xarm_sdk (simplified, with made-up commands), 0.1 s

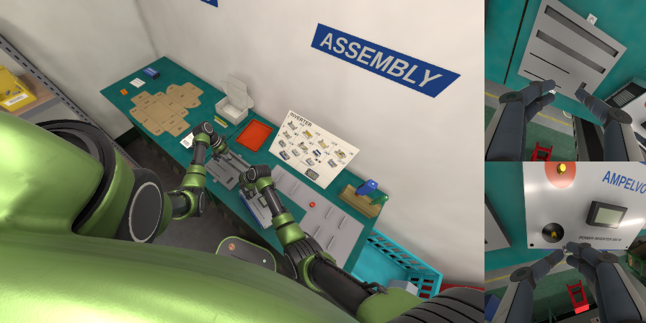R 386 109 110, -26 -13 -96, -34 -92 21, 2, tips 0 -10 145, 12 10 147, -12 8 146. L 517 307 149, 0 -1 -100, 5 -100 1, 30, tips 0 24 146, 12 -23 146, -12 -23 146. Base. Camera 95 25 1015, 45 17 -87, 36 -93 0
right.set_servo_cartesian([385.7, 108.9, 110.4, 167.6, 11.2, -22.6])
right.set_gripper_position(16)
right.move_thumb(0.0, -10.5, 145.5)
right.move_index(11.5, 9.9, 146.9)
right.move_middle(-11.5, 8.1, 146.2)
left.set_servo_cartesian([516.9, 307.1, 148.7, 179.6, 0.2, 3.1])
left.set_gripper_position(203)
left.move_thumb(0.0, 24.5, 145.9)
left.move_index(11.5, -22.8, 146.5)
left.move_middle(-11.5, -22.7, 146.4)
base.move(0.0, 0.0, 0.0)

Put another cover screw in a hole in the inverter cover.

right.set_servo_cartesian([402.4, 150.3, 98.6, 167.7, 10.9, -22.0])
right.set_gripper_position(2)
right.move_thumb(0.0, -9.0, 144.7)
right.move_index(11.5, 8.3, 145.7)
right.move_middle(-11.5, 8.2, 146.2)
left.set_servo_cartesian([516.9, 307.4, 148.6, 179.6, 0.2, 3.1])
left.set_gripper_position(205)
left.move_thumb(0.0, 24.8, 145.4)
left.move_index(11.5, -23.2, 146.6)
left.move_middle(-11.5, -23.1, 146.5)
